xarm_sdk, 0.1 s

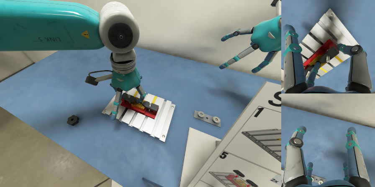R 433 -376 163, 49 -11 -86, -77 -51 -37, 126, tips 0 -72 123, 69 0 126, 0 72 123, -73 0 123. L 366 12 64, -1 0 -100, 51 86 0, 61, tips 0 37 123, 92 0 112, 0 -37 123, -96 0 109. Base. Head -6 52. Camera 151 -8 353, 61 -6 -79, -10 -99 0
right.set_servo_cartesian([433.0, -375.6, 163.4, -156.6, -19.6, -64.7])
right.set_gripper_position(850)
right.move_thumb(0.0, -72.1, 122.8)
right.move_index(68.6, 0.0, 126.2)
right.move_middle(0.0, 72.1, 123.2)
right.move_ring(-72.8, 0.0, 122.7)
left.set_servo_cartesian([365.6, 11.9, 64.3, 180.0, -0.4, 149.4])
left.set_gripper_position(412)
left.move_thumb(0.0, 37.1, 122.8)
left.move_index(92.1, 0.0, 112.1)
left.move_middle(0.0, -37.4, 123.3)
left.move_ring(-95.7, 0.0, 109.1)
base.move(0.0, 0.0, 0.0)
head.move(-5.9, 52.0)

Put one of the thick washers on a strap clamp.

right.set_servo_cartesian([434.3, -369.9, 149.8, -155.7, -17.5, -68.4])
right.set_gripper_position(719)
right.move_thumb(0.0, -58.9, 123.4)
right.move_index(60.4, 0.0, 123.2)
right.move_middle(0.0, 59.9, 123.4)
right.move_ring(-59.5, 0.0, 123.4)
left.set_servo_cartesian([365.9, 13.1, 79.7, 179.9, -0.2, 148.6])
left.set_gripper_position(418)
left.move_thumb(0.0, 37.3, 122.9)
left.move_index(95.5, 0.0, 108.9)
left.move_middle(0.0, -38.1, 123.4)
left.move_ring(-95.8, 0.0, 109.1)
